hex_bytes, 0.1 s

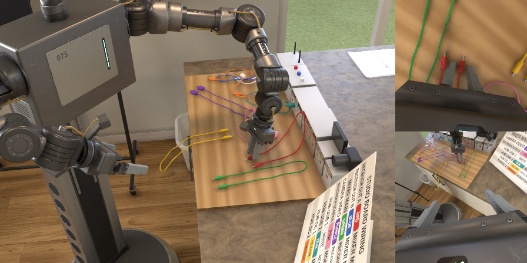R -210 670 764, 51 66 55, 73 0 -68, 110. L 139 991 1129, -22 97 -10, -40 0 92, 27. Base. Camera 1028, -4 62 79, 100 6 0

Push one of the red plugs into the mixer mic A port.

8008008008008008000007FC7FD81C800800800C1A800800800
